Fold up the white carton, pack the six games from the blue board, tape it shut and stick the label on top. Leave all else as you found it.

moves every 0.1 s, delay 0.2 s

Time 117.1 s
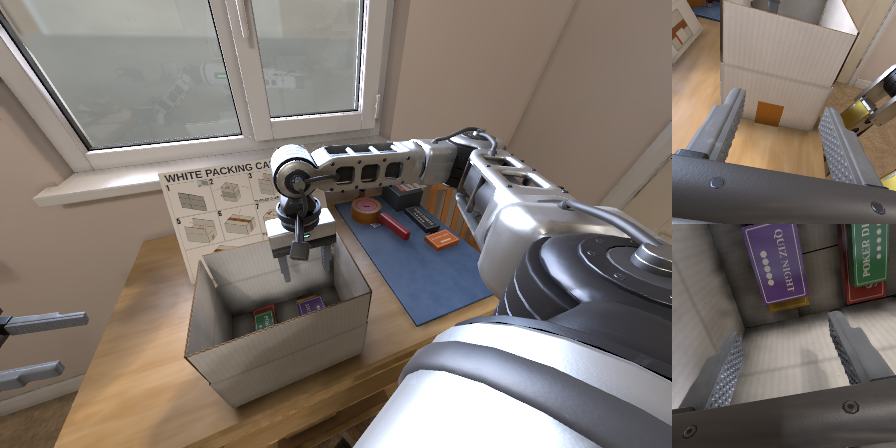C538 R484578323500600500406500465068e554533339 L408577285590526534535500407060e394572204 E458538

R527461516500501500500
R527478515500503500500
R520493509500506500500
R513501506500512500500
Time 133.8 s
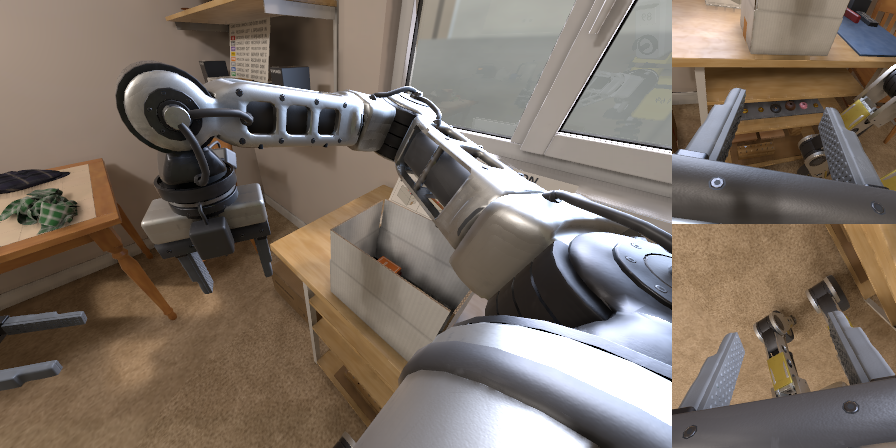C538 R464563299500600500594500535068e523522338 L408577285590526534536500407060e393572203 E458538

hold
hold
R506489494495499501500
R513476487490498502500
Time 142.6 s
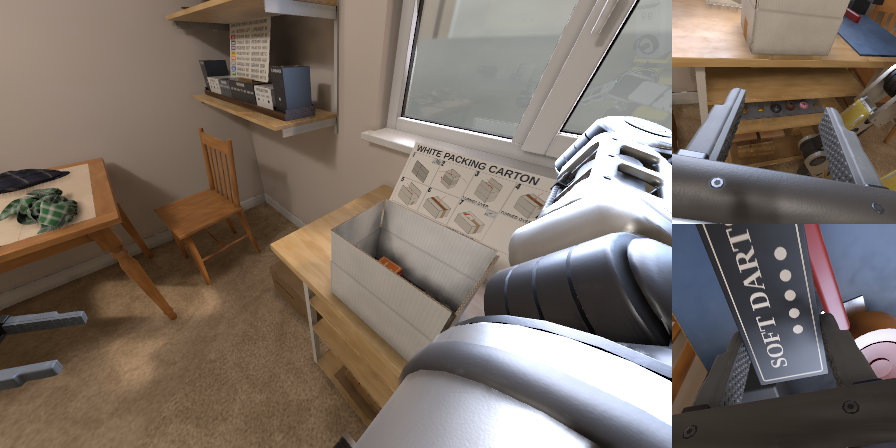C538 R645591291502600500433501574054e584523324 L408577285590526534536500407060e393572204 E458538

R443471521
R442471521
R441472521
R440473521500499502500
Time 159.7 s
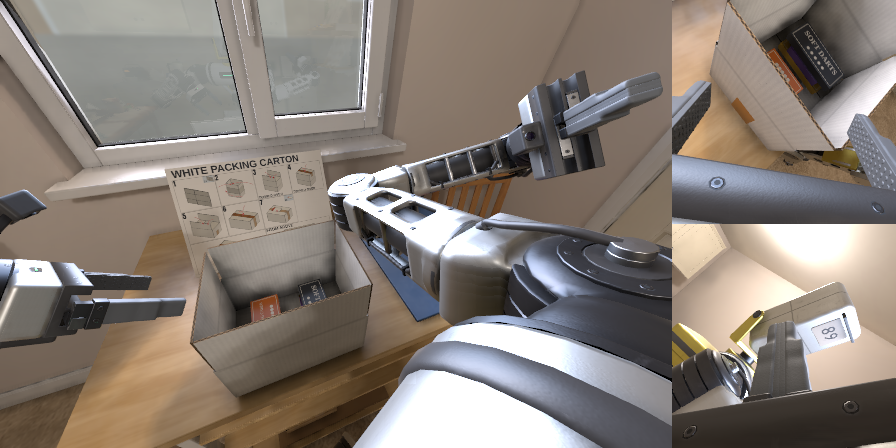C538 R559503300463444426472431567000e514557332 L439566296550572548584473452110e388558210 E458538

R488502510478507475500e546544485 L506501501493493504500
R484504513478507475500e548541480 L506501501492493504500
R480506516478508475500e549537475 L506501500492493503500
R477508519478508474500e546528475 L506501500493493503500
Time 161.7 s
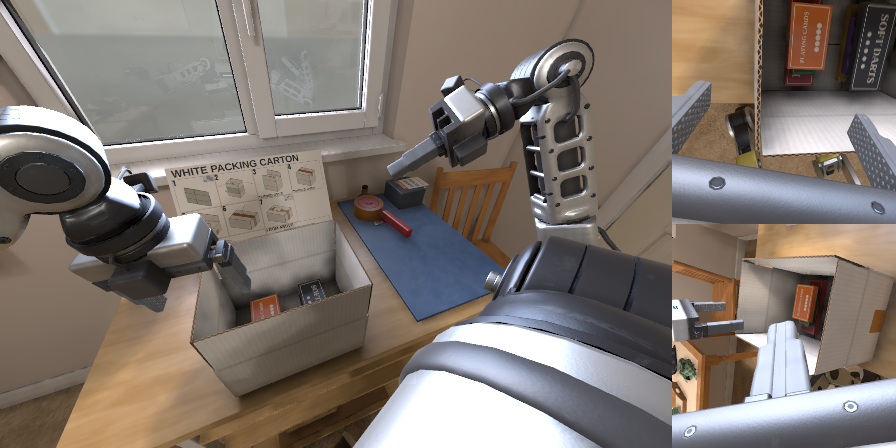C538 R518546334430571498561562550000e592563307 L453567296506599512597491522110e399534242 E458538

R486547511488506474500 L507499499493493503500
R487544510489506476500 L507503499493493503500e511484510
R491539506494504485500 L504515500496496502500e506491505
R494533501 L501527500
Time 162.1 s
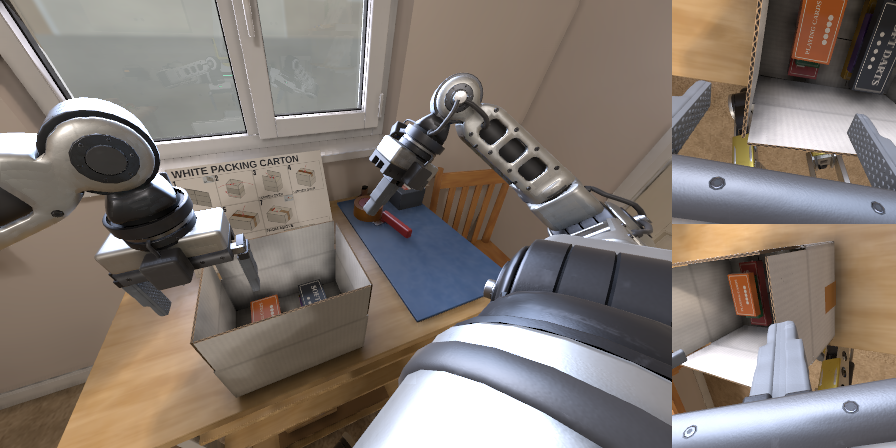C538 R512567339461591488585540534000e593543315 L456569296501600501594499533110e404528246 E458538

R494529499 L500529499500500500500
R494525498 L500524500
R496516499 L500514500
R499505500 L500505500
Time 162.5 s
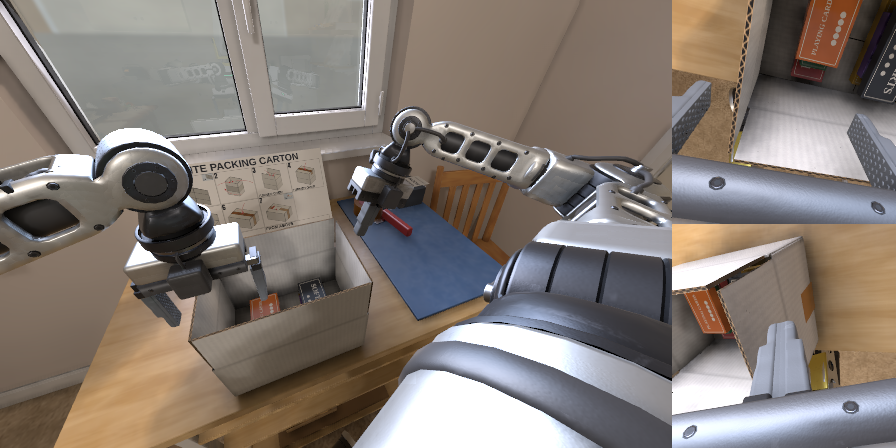C538 R509580339465593487587537532000e593540316 L456578296500600500594500534110e404531246 E458538

hold
hold
hold
hold
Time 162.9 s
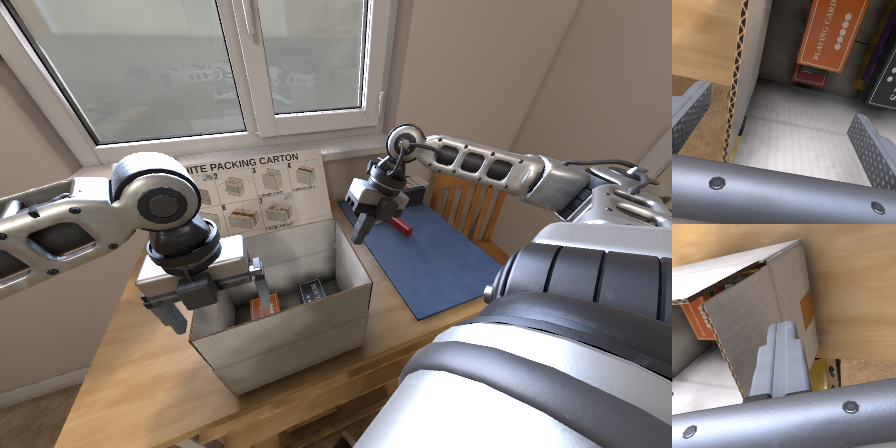C538 R509581339465593487587537532000e593541315 L456580296500600500594500534110e404532246 E458538

hold
R500499499
hold
R500500500
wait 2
R490504496
R479508493
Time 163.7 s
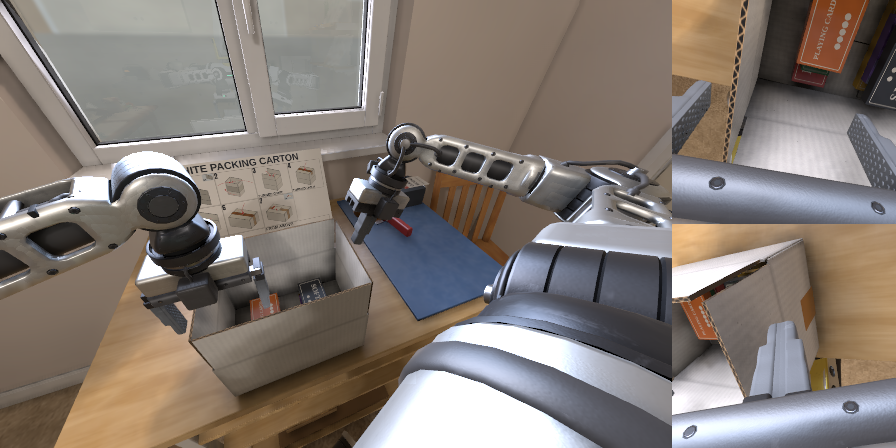C538 R509581339465593487587537532000e593541315 L456580296500600500594500534110e404532246 E458538

R472509490
R470511489 L501500500
R471520489 L508503503
R475530490 L516506506
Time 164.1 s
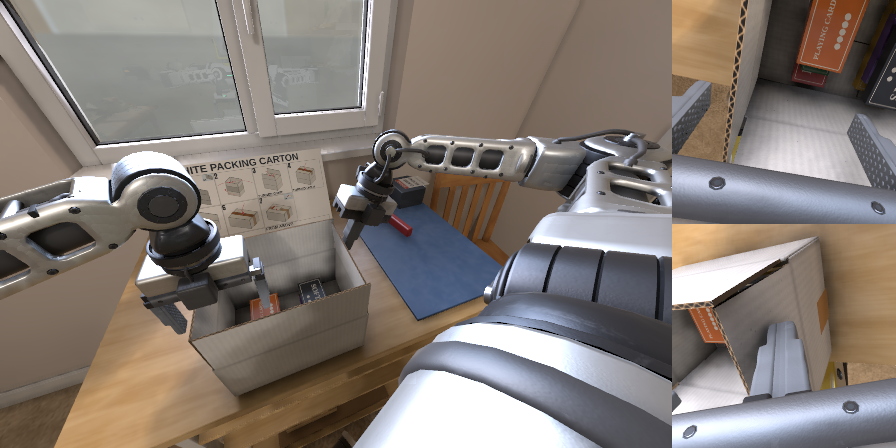C538 R500583336465593488587537532000e586522322 L456580296500600500594500534110e404532246 E458538

R483530492 L524510510
R491523495 L530514512
R495513497 L533520512
R497506498 L532526512
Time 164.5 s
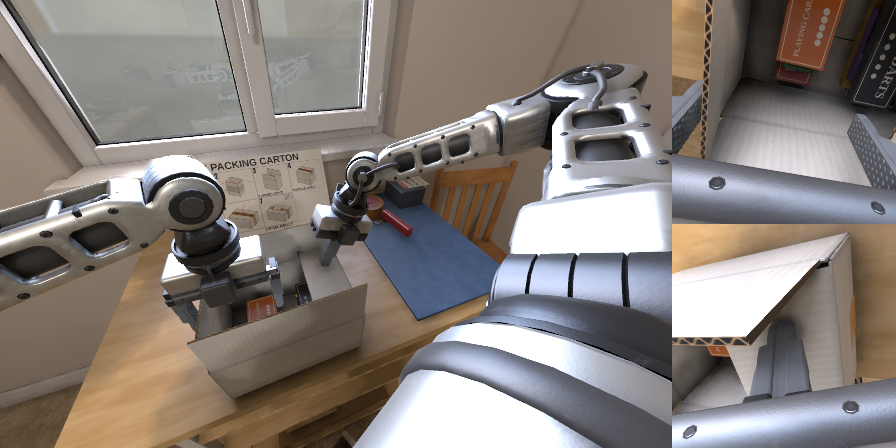C538 R491594332465593488587537532000e574513329 L463583299499600500594501534110e411533253 E458538

L531528511
R500498500 L527528509
R503478501501500497500e507497495 L516518506
R505456502502500493500e507488492
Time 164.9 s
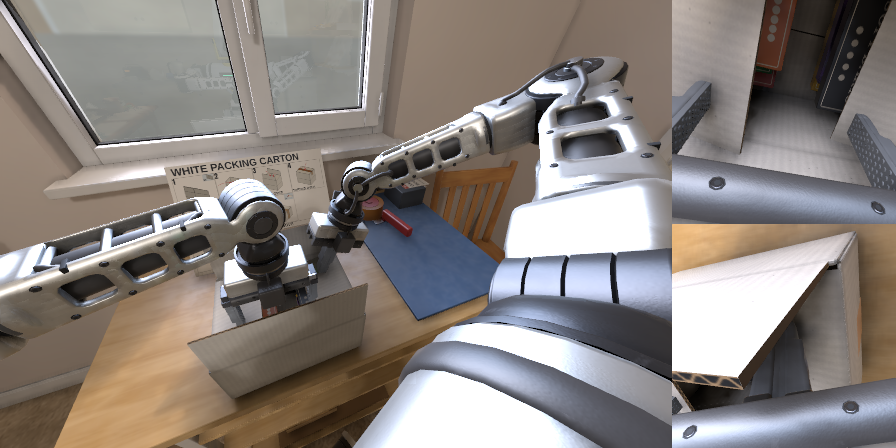C538 R490595332465593487587537532000e573512329 L476593303499600500594501534110e422539258 E458538

R506442502503500490500e501477491
R506441505505500487540e491467492
R499457515506500485540
R490477524505500484540
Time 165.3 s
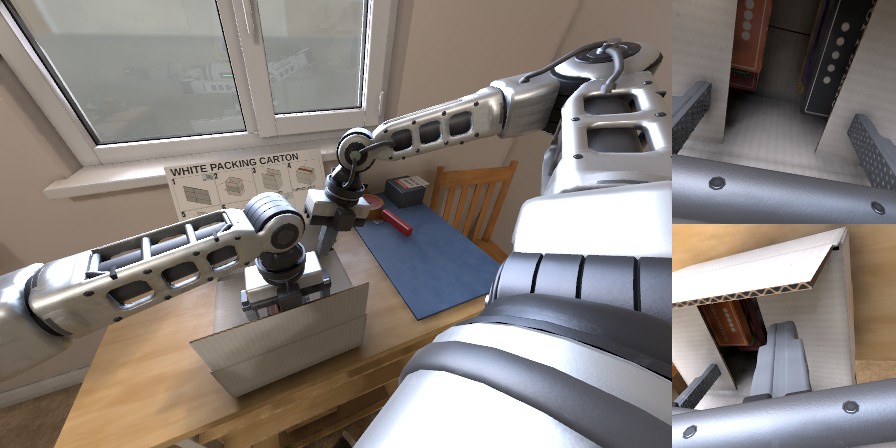C538 R492576333476597491591526533000e573503325 L479596304499600500594501534110e423540259 E458538

R482489530504500486540
R479496532504500490540
R481510525502500495515
R486523512500500498500
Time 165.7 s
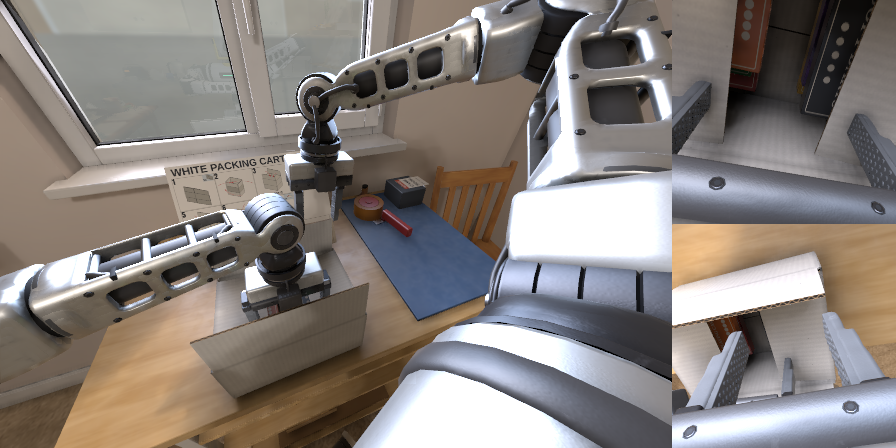C538 R486566345498600499594502534086e553491327 L479596304499600500594501534110e423540259 E458538

R497521494496500498500
R505513478492500497500
R509507474492500498500e506505502
R509505477493500498500e507505502
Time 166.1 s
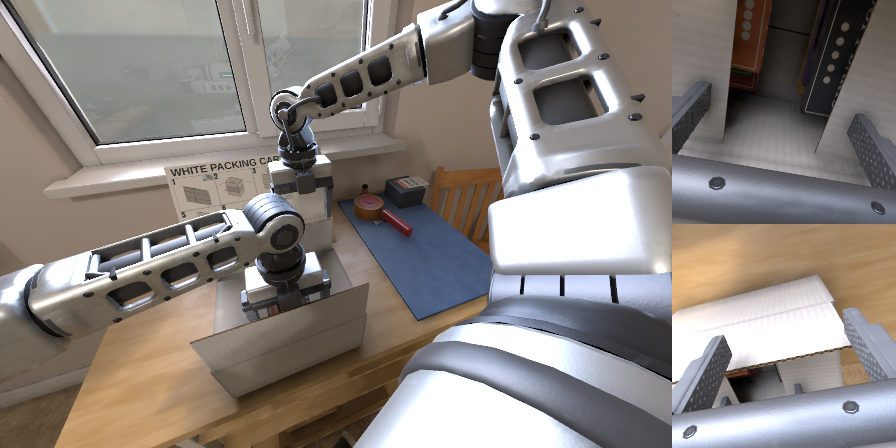C538 R483574343503600493594500534090e546493330 L479596304499600500594501534110e423540259 E458538

R509506478492501497500
R508509477490500496500 L500502501
R508515480489500496500
R507521484487500496500
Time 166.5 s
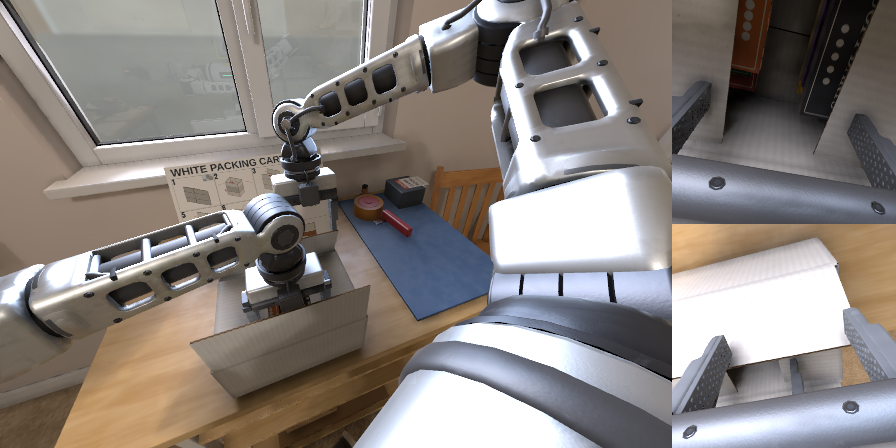C538 R486576335506599484594500534090e548495330 L479596304500600500594500534110e423540259 E458538

R505525489488500496500
R503527494491500496500
R503529496495500498500
R503529497
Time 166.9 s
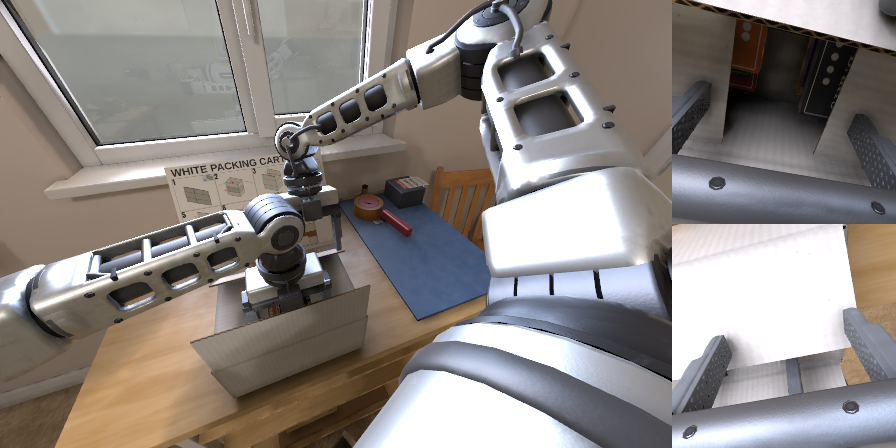C538 R488584329512594468594500534090e544501334 L479596304499600500594500534110e423540259 E458538

R502520499
hold
hold
hold
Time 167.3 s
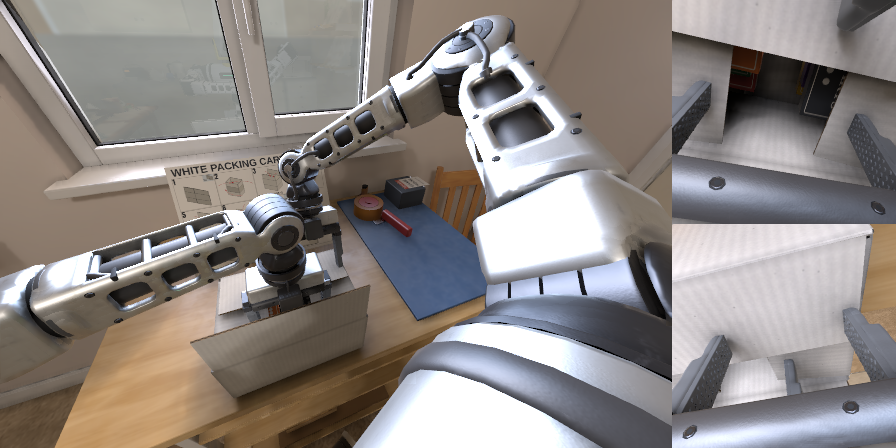C538 R489593327513593465594500534090e542504335 L479596304500600500594500534110e423540259 E458538

hold
L500498501
L501476501
L502452500e498474501
Re501501500 L502439499e501466502
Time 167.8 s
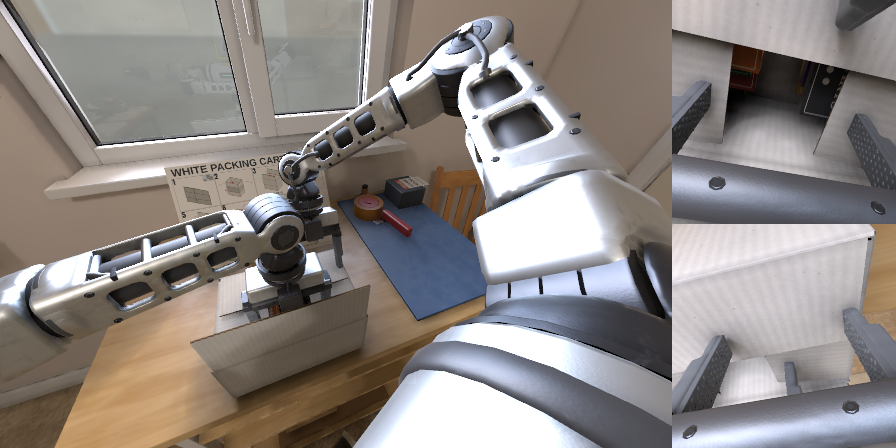C538 R489593327513593465594500534090e542504335 L479592304500600500594500534110e423538259 E458538

L504439496499500500495e504462501
L510459488e502472499
L517482479500500500494e503485500
L520494474e502486499
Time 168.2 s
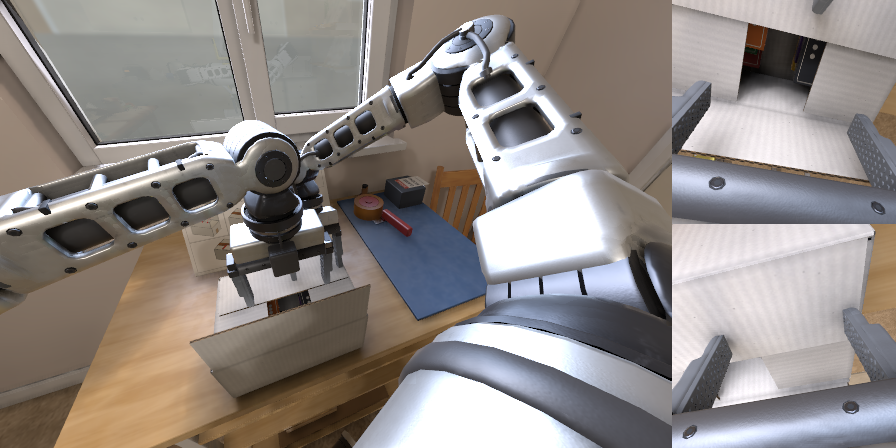C538 R489592327513593465594500534090e542504335 L482568301500600500594500534105e424524260 E458538

L521499473e503486499
L518511479e503498501
L512522489500500500500e504508503
L503520508504500501500
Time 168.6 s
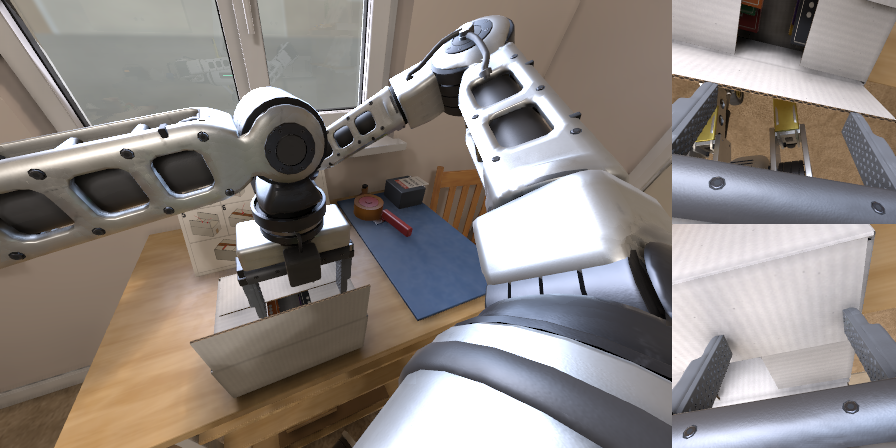C538 R488592327513593465594500534090e542503335 L490568291500600501594500534100e425520260 E458538

L495513523508500503500
L492507527508500503500
L491504524508500503500
R501503502500500500500 L491506523508500503500
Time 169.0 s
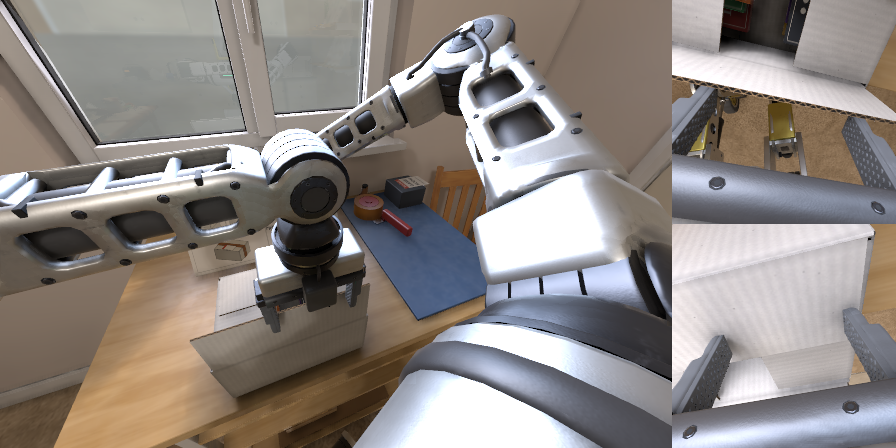C538 R488592328513593465594500534090e542503335 L490574297497600509594500534100e427521261 E458538

L491510524510500503500e498506500
L491515522515500505500e498506500
L492520519520500507500
L493523516522500508500
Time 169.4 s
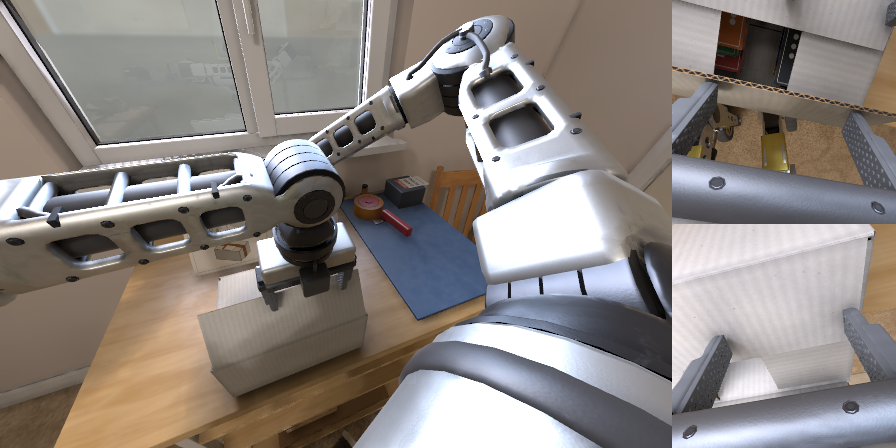C538 R489592328513593465594500534090e542504335 L486578306491597525594500534100e427523261 E458538

L495525512521500508500
L496524508519500507500
L497521506517504506500
L497511510512521503500e484497493
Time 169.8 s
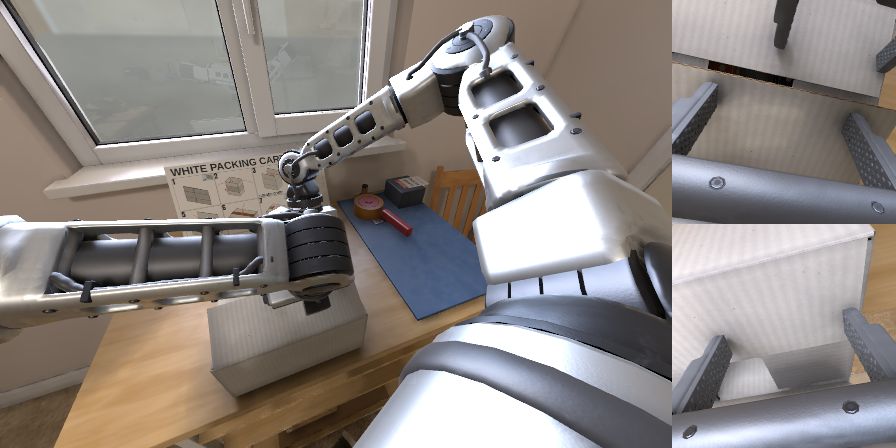C538 R489592328513593464594500534090e542504335 L485586311481584551594500534100e428524261 E458538

L496501514508539500500e462491481
L493497515506544499500e454489474
L494497512505538499500e462489475
L495502507503523500500e481496486
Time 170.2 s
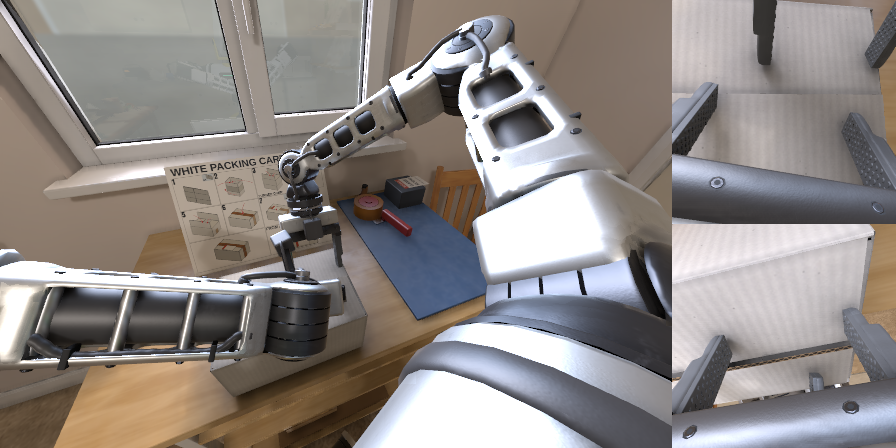C538 R489593328513593465594500534090e542504335 L483589316508573568599499489101e416521255 E458538

L497509502e493505496
L498513500
L498514499
L499510499
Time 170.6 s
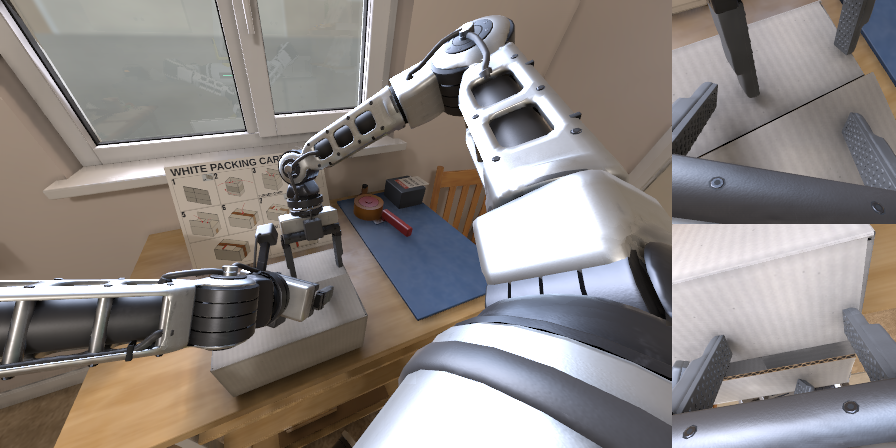C538 R488593328513593465594500534090e541504335 L482590318523570567595499469101e411522252 E458538

hold
L499507499
L499507499
R501501501
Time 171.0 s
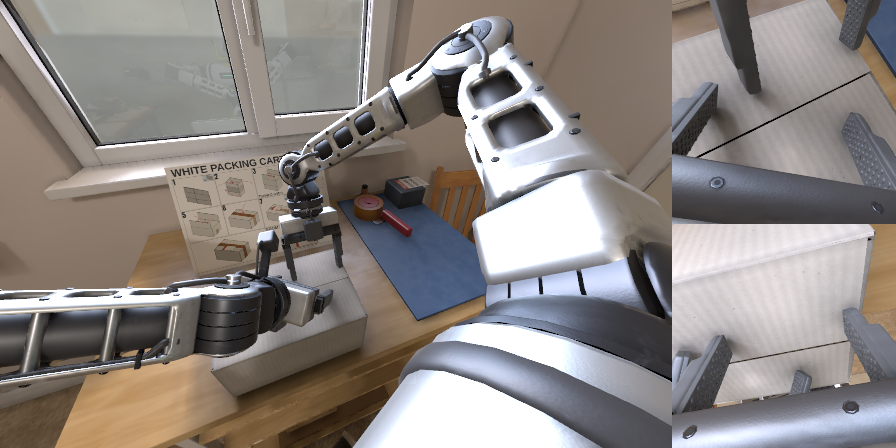C538 R489593328513593465594500534090e542504335 L482592318522570568595500469100e411523252 E458538

R501493501
R502485504501501501500e510496497
R506486515505503506500e526497496
R514492529511505511500e543500493
R523497544517508517500e561508488
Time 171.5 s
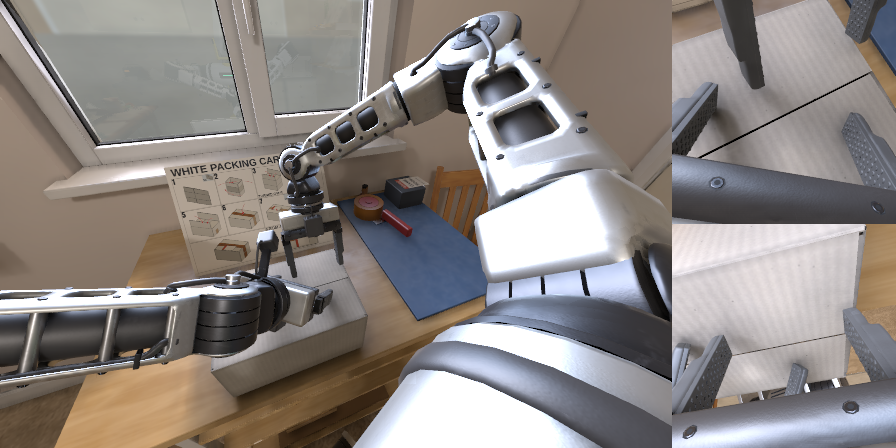C538 R489588329511593466594501533090e547502334 L482592318522570568595500469100e411523252 E458538

R529499552521510520479e574522482
R532500553523507519500
R532501549523504514469
R528501539520503510500
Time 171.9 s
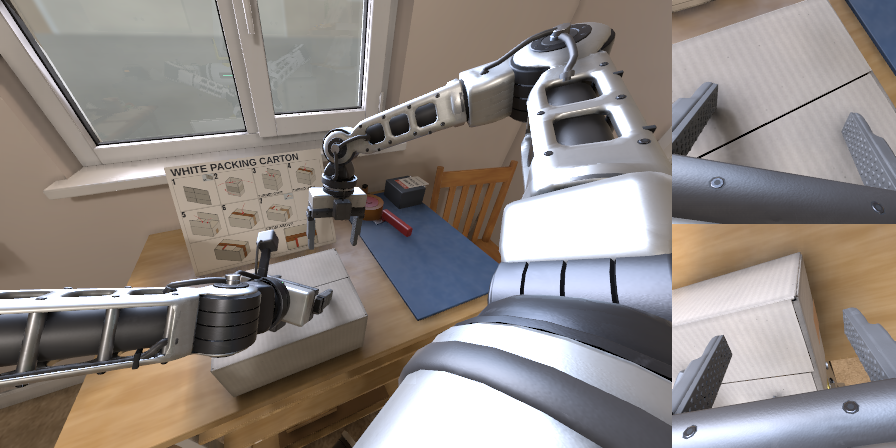C538 R500587348483598493595518524069e576511327 L482592318522570568595500469100e411523252 E458538

R523501531517502507500e535579476
R521502527515501506500e521576475
R528503531518501506500e515563469
R538503538523500505500
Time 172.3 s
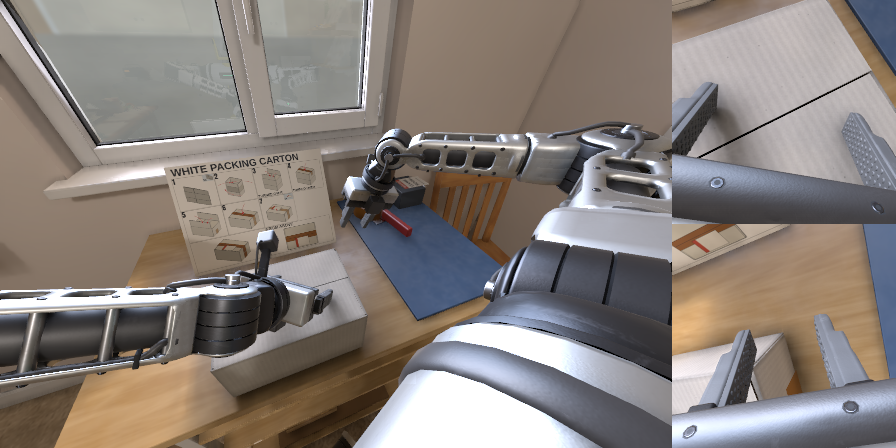C538 R511587364468592521592526528048e592542316 L482591318522570568595500469100e411523252 E458538

R545504541527499504500
R547506539528499504500
R549508535529498503500
R550510531530496501500e503525458
